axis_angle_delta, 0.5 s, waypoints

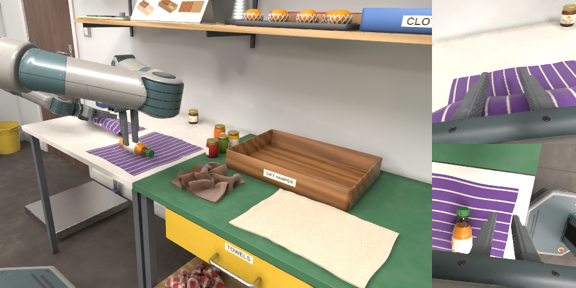R 464 -256 112, 0 0 -100, -100 2 0, 28. L 716 251 49, 94 -3 -34, -4 -100 0, 56. Base. Camera -195 -1180 529, 72 59 -36, 64 -77 3

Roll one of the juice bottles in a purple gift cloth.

right position: 0.0 0.0 0.0
left position: 4.0 -0.2 -0.9; rotation: 0.27 -0.27 0.92 0.2
base: 0.0 0.0 0.0
